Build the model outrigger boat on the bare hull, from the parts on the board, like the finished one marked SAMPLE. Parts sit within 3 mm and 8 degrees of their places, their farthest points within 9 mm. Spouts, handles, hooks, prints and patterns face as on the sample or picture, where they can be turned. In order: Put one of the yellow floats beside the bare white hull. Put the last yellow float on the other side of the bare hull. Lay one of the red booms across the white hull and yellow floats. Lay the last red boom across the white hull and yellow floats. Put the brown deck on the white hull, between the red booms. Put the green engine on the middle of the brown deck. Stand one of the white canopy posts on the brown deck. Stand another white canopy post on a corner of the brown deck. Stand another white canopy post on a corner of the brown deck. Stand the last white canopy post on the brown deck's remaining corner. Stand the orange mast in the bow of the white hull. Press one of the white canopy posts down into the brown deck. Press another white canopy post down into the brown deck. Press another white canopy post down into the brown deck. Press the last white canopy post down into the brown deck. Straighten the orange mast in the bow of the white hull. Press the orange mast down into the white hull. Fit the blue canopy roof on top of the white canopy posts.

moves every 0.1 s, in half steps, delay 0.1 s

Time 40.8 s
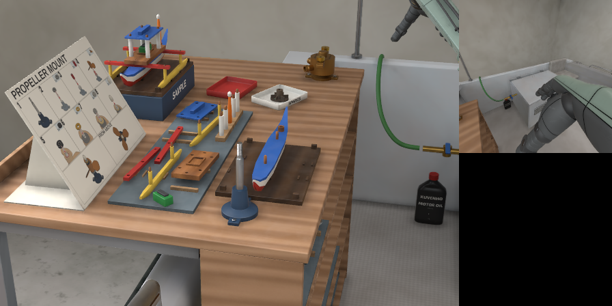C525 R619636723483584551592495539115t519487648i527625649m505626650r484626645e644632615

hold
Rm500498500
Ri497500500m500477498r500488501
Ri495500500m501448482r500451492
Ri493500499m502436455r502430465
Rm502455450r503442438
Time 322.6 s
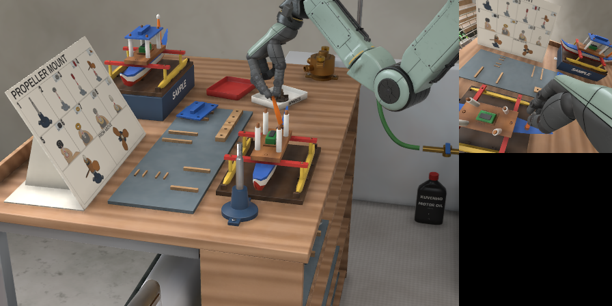C525 R522662687517592464414531541001t520544649i531562650m509566650r487550574e592645645

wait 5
R504498499501500504500i499499500m499497499r500500499
R508498499501500508500
R512498498502500512500
R516498497505500515500
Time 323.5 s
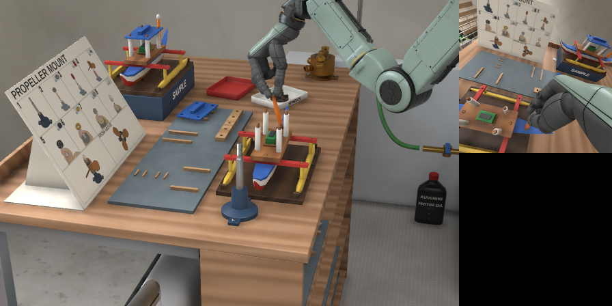C525 R523662687514593465413529541001t520544649i531562651m508566650r487550573e594646645

R519496494506500519500
R519496494504500520500
R520498496504500520500
R518500497504500520500
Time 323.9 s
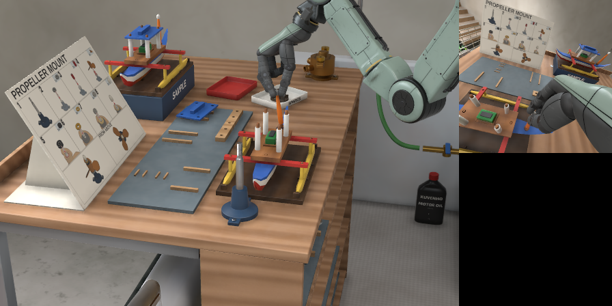C525 R526662686501595468410515542001t520544649i531563651m508566650r487550573e601650640

R513500495503500516500
R511500496502500510500
R506500499501500506500
hold
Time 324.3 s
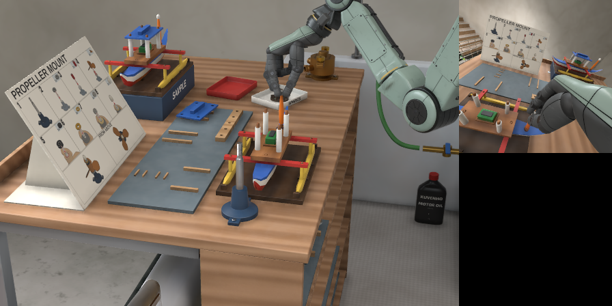C525 R529661685490595471409503542001t520544649i531563651m508565650r487550573e607654636

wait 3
Rt500502499m500499499
Rt501500500i500501500m500499500
Rt500499500m500501500
Ri500501500
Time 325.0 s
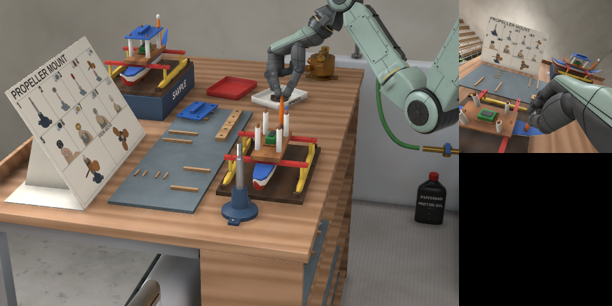C525 R529661685489595471409502542002t520543649i531563651m508566650r487550573e608654635

Rt500499500i500501500m500502500
Rt500499500i500502500m500502500
Rt500495500i500506500m500506500
Rt500492500i500514501m500508500r500499503
Rt500490500i500515501m500510500r500499505
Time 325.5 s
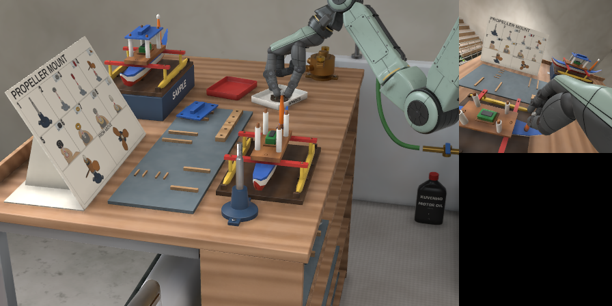C525 R529661685489595471409502542010t520540649i531568651m508571650r487549573e608654636

Rt500491500i500510499m500509500r500499505
Rt500495500m500505500r500500503
Rt500499500r500500502
Rt500501500
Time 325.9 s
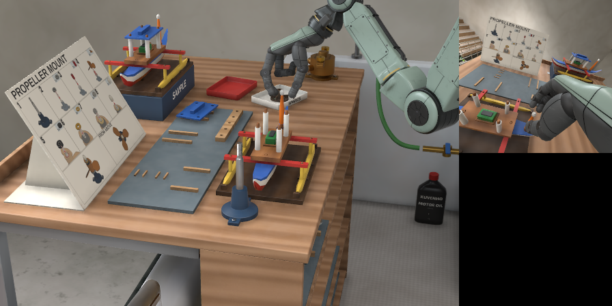C525 R529661685489595471409502542031t520530649i531580650m508580650r487548579e608654636

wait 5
R500492502
R503478508
R504470509
R503472508
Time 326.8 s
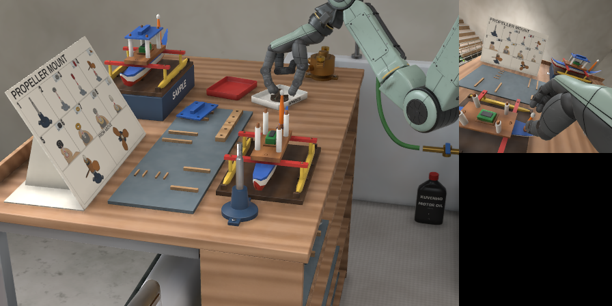C525 R529659686489595471409502542030t520532649i531580650m508580650r487548579e607654637

R501478506
R501486504
R500494502
hold
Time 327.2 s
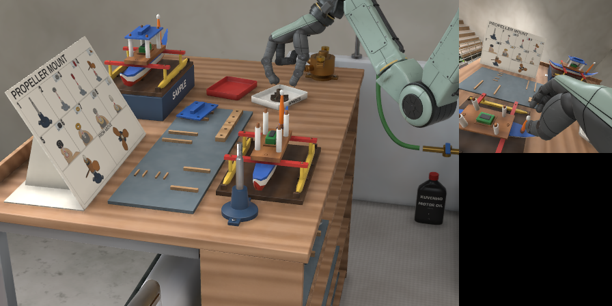C525 R530655687489595471409502542030t520532649i531580650m508580650r487548579e606652640

hold
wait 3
Rt505502500i500506501m500501500
Rt533516497i502527501m501514504r500499508
Rt556539483i503562489m500553502r498510540
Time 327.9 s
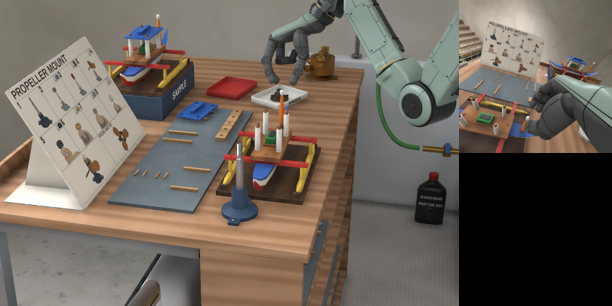C525 R530654688489595471409502542031t523533649i531585651m508581650r487548580e606652640

Rt554560463i503571475m499575491r494559563
R500498500t524568450i501555471m497580469r492611536
Rt492557455i500528478r494607497
Rt489530474i500512488
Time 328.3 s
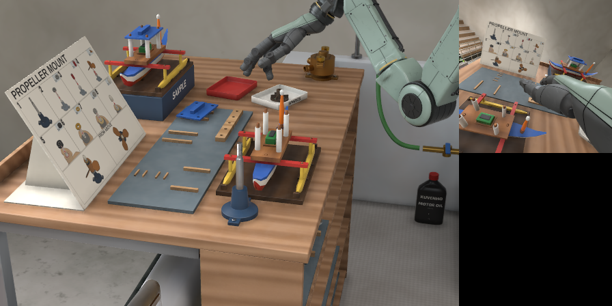C525 R530654688489595471409502542045t586602605i534663626m507670635r479633643e605652640

Rt491511490i500506493m500507492
Rt493503499i500504496r499509491
R498504498502502502500t494502501m500502498
R496508499509504504500
